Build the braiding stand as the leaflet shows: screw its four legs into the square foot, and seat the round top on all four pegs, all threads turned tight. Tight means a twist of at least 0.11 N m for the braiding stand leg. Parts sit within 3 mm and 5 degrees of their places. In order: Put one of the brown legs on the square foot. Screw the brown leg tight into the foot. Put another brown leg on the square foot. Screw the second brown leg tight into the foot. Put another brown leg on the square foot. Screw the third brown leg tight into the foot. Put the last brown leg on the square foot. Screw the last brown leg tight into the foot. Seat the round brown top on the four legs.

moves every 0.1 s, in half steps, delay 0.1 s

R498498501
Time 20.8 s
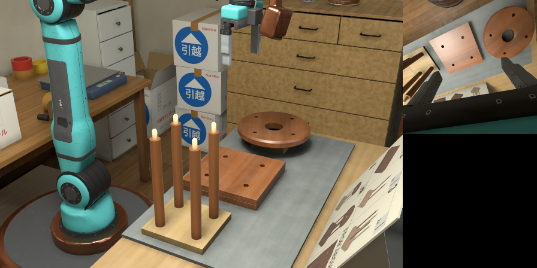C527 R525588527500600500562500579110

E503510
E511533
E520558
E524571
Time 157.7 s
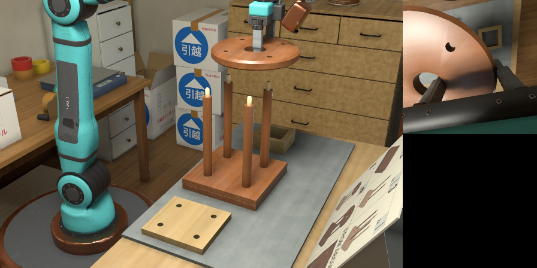C527 R537588532500600501544499590081

R460530415496512502500
R473532444
R485524472
R493512488
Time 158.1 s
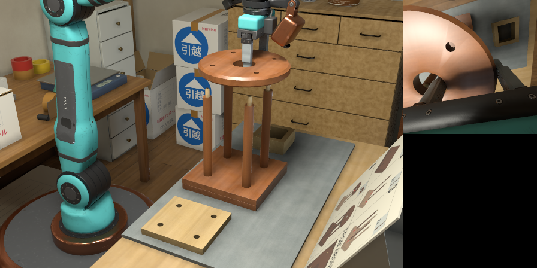C527 R532593521500600501549499587081

hold
R497498499497502499500
hold
hold
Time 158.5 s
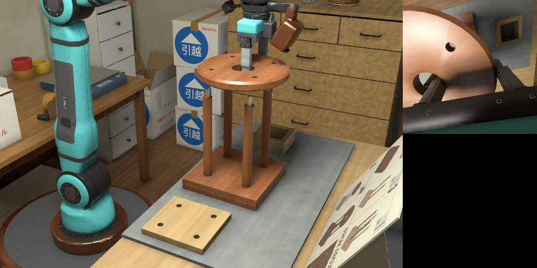C527 R532594520501600500550499587081

R497494499497500502500
hold
hold
hold
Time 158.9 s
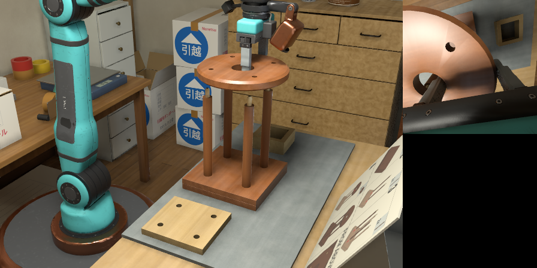C527 R532594520500600500550500587081

R492504502
R489512504
R485518506
R485518506
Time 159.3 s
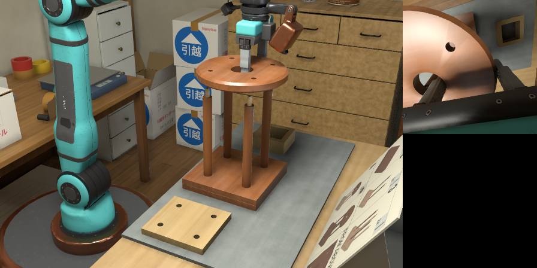C527 R531596521500600500550500587081

R487520505
R492518502
R496518500
R498518501
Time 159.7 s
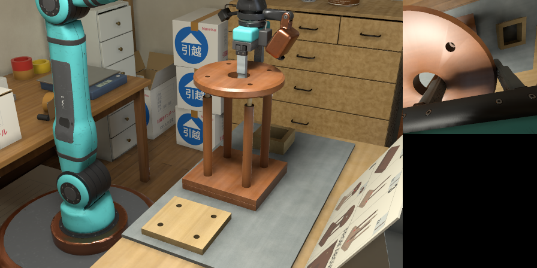C527 R530600521500600500550500587081

R498520501
R498520501
R497520499
R497516499
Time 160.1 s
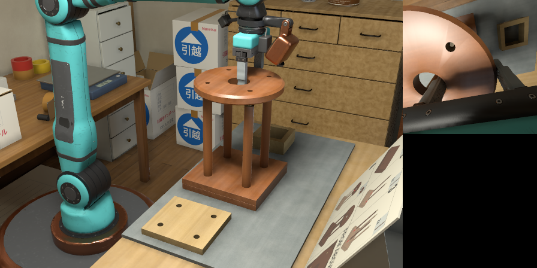C527 R530604521500600500550500587081

R496510500
R496506500
hold
hold
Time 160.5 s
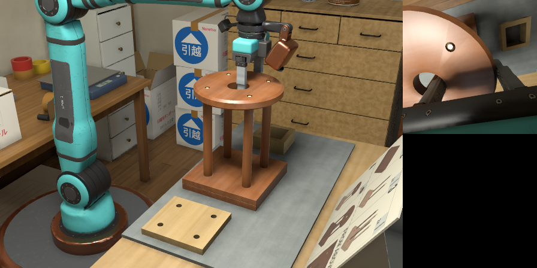C527 R530605521500600500550500587081

hold
R498502501500500500516
hold
hold
hold
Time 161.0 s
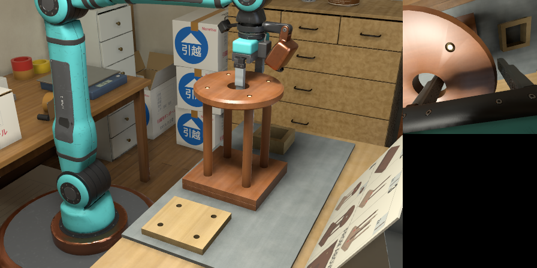C527 R530606521500600500550500587097

R497490499
R497476499
R497450499
R498418501
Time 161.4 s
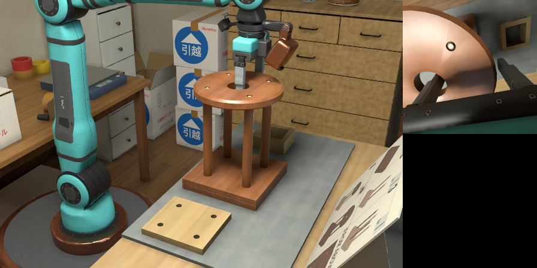C527 R530601521500600500550500587097

R498392501
R498378501
R498386501
R498408501
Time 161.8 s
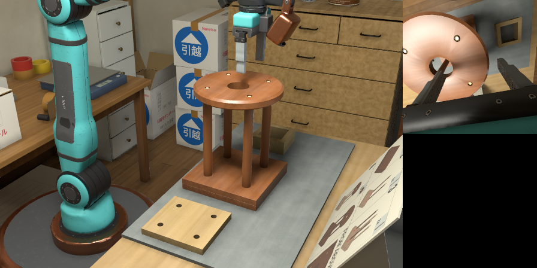C527 R530584521500600500550500587097

R497438502
R497466502
hold
R497492499
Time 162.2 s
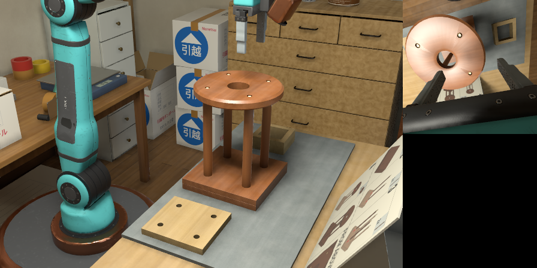C527 R530578521500600500550500587097

hold
hold
hold
hold
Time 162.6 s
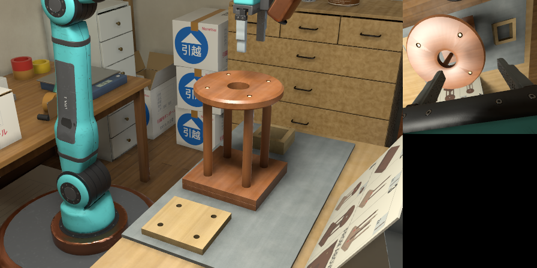C527 R530578521500600500550500587097

hold
hold
hold
hold
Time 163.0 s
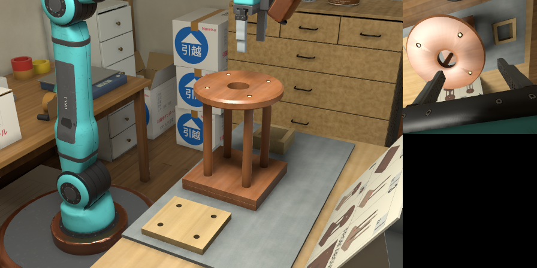C527 R530578521500600500550500587097

hold
hold
hold
hold
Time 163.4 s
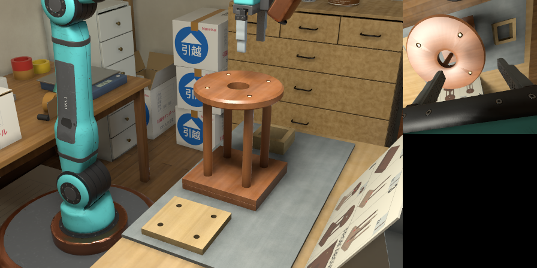C527 R530578521500600500550500587097

done
